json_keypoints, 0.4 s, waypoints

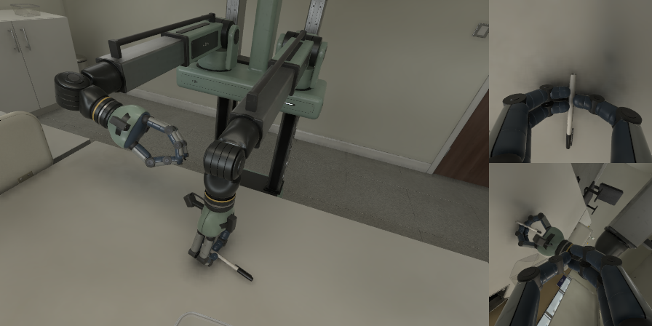R 706 37 198, -3 94 -35, -55 28 79, 0, tips 0 -8 145, 12 8 147, -12 3 145. L 756 149 -1, 7 0 -100, -96 28 -7, 3, tips 0 12 128, 12 -8 130, -12 -8 131. Camera 1103 271 502, -81 -19 -56, -31 94 13
{"right": {"points": [708.9, -75.6, 239.2, 711.1, 34.1, 189.6, 700.1, 39.7, 205.4], "thumb": [0.0, -7.7, 145.3], "index": [11.5, 8.0, 146.8], "middle": [-11.5, 2.6, 145.0]}, "left": {"points": [747.6, 148.8, 118.8, 745.1, 151.7, -1.7, 767.2, 145.4, -0.1], "thumb": [0.0, 11.8, 128.4], "index": [11.5, -8.2, 130.3], "middle": [-11.5, -8.3, 130.6]}}

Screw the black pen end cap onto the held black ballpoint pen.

{"right": {"points": [709.0, -75.4, 239.2, 711.2, 34.3, 189.6, 700.2, 39.8, 205.3], "thumb": [0.0, -3.2, 143.4], "index": [11.5, 2.5, 144.6], "middle": [-11.5, 2.0, 144.6]}, "left": {"points": [747.9, 148.9, 131.4, 746.8, 151.4, 11.1, 765.9, 145.9, 12.4], "thumb": [0.0, 9.2, 127.7], "index": [11.5, -5.5, 128.9], "middle": [-11.5, -5.4, 129.6]}}
